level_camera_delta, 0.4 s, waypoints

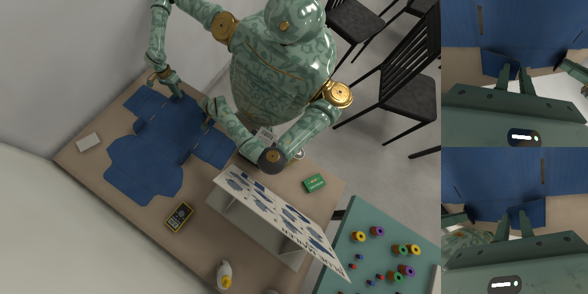R -157 845 592, 35 91 -23, -76 42 49, 21. L -14 840 496, -23 88 40, -75 -43 50, 21. Base. Camera 897, 6 93 35, 100 -7 0

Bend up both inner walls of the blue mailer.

R460440500501501501539 L510440460499500499540 B500500500
